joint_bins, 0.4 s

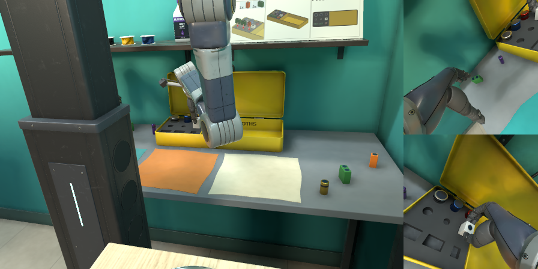R joints -3 11 -30 93 -16 -69 37, 489 -39 86, 6 2 -100, 100 -1 6, 23, tips 15 27 124, 24 64 126, 6 65 125, -10 43 56, -22 42 51. L joints 3 10 30 102 22 -85 -46, 447 314 117, 0 0 -100, -96 27 0, 96, tips 15 12 123, 21 -106 124, 4 -106 125, -13 -107 122, -28 -104 102. Torso joints 600. Base. Camera -551 -370 480, 88 27 -39, 26 -96 -6

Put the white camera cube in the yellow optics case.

128 127 128 124 129 131 128 21 129 128 128 128 128 128 128 128 129 128 128 128 128 128 128 128 128 128 128 128 128 128 255 128 128 128 128 128 128 128 128 128 128 128 128 128 128 128 128 128 128 128
